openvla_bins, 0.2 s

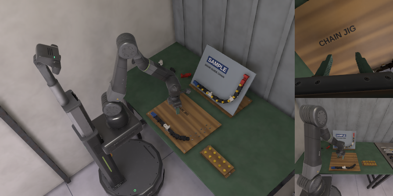R 184 69 1657, 15 64 75, 27 71 -65, 56. Base. Camera 1393, -15 -64 -76

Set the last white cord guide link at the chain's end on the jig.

120 93 158 123 106 102 130 128 128 128
